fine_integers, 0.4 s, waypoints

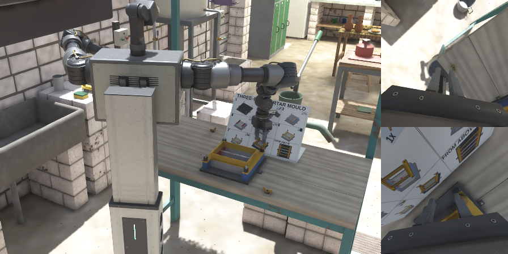R 379 -553 962, -1 0 -100, -80 -59 0, 45. L 399 199 1074, 0 0 -100, 31 -95 0, 20. Base. Camera -1524 -359 1933, 90 8 -43, 10 -100 1
37883,-55267,96202,28038,-14132,-84,4536,39911,19942,107366,-31017,-4934,-6,1974,0,0,0

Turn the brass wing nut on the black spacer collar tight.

32918,-55277,96068,29629,-10560,23,4551,39849,19902,107399,-31013,-4935,-16,1974,-4,0,1
